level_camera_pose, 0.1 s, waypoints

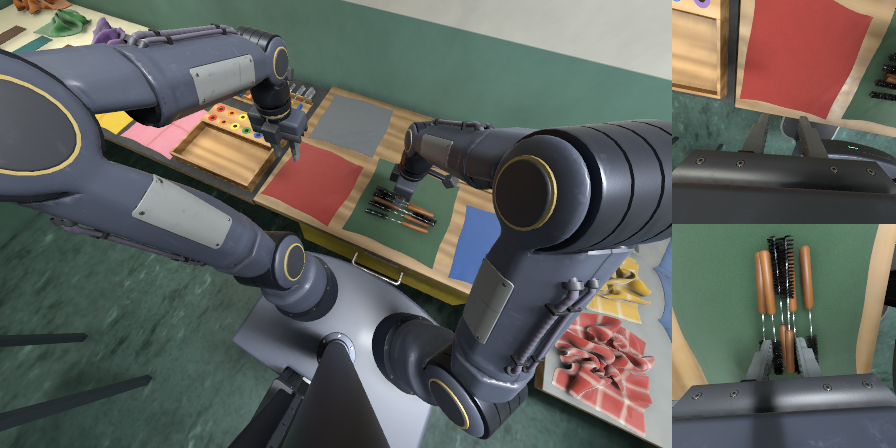R 186 575 337, 2 100 -1, -44 0 -90, 30. L -121 451 391, -1 100 0, 95 0 -32, 37. Base. Head 30 66. Camera 1464, 0 91 40, 100 0 0
R546644334502600499456500410030 L470613348499600500595500468037 B500500500 E500500

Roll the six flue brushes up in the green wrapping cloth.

R547641332502600499456500410030 L485621335500600500599500485030
